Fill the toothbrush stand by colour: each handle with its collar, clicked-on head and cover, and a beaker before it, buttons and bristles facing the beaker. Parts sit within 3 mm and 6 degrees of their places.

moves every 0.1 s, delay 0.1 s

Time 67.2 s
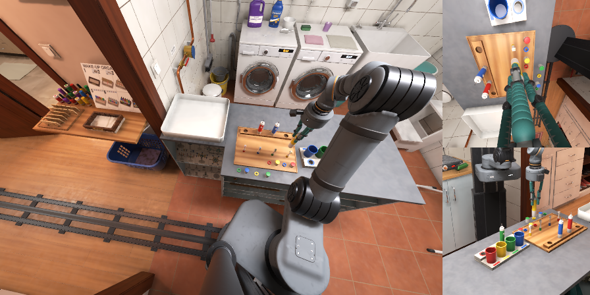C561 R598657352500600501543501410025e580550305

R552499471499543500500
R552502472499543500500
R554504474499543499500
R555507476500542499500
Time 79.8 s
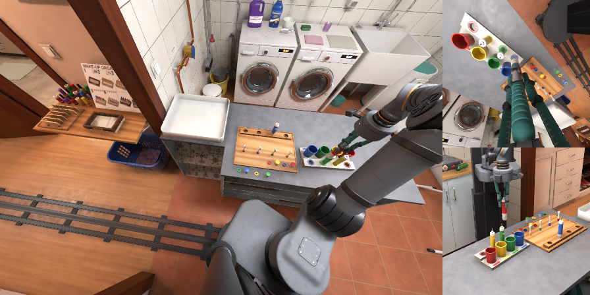C561 R642651334500600501471500404025e604552293

R557517485500542499500
R557524491500539499500
R557530498501534499500
R551534507501525499500
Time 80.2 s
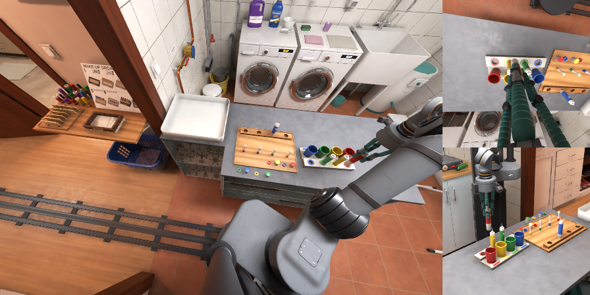C561 R666660328499600500422499438025e621563294

R543535514501516498500
R530531519501507498500
R520526520501502498500
R512518517
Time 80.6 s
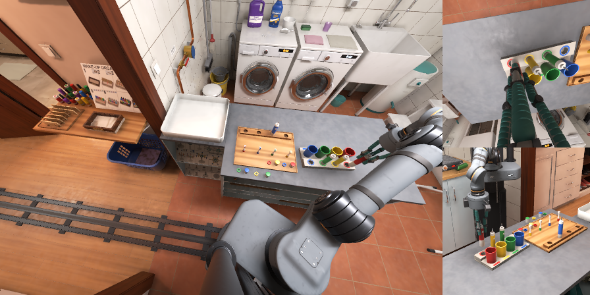C561 R682674333499600500410499456025e635585298

R507512513
R503506507
hold
hold
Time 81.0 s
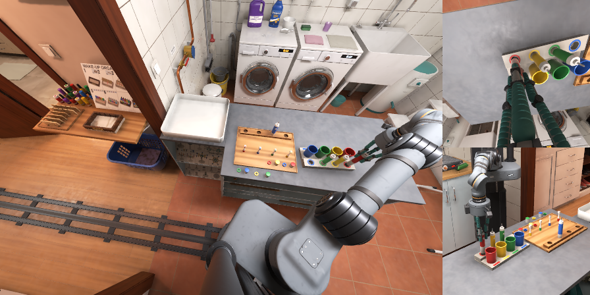C561 R685679337501600500410501456025e638597300

hold
hold
hold
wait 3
R499500500
